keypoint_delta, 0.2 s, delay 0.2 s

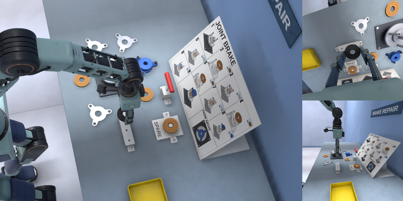R 48 1436 640, 0 100 1, -26 -1 97, 56. Base. Camera 2384, 8 90 43, 100 -9 0

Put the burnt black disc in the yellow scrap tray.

R523513406498499510504500488
